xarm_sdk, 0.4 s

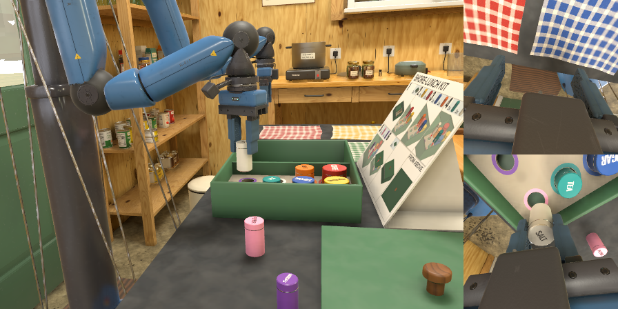R 407 -147 144, -1 -1 -100, 91 -42 0, 33. L 387 468 156, 0 0 -100, 0 -100 0, 94. Base. Camera 550 -953 357, -20 94 -27, 98 19 -5
right.set_servo_cartesian([407.2, -146.6, 144.4, -179.8, 0.6, 64.9])
right.set_gripper_position(298)
left.set_servo_cartesian([387.5, 468.1, 156.5, -179.9, 0.0, 0.0])
left.set_gripper_position(850)
base.move(0.0, 0.0, 0.0)

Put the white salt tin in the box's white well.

right.set_servo_cartesian([455.1, -74.3, 142.5, -179.9, -0.2, 60.1])
right.set_gripper_position(248)
left.set_servo_cartesian([387.3, 468.1, 156.4, -180.0, 0.0, 0.0])
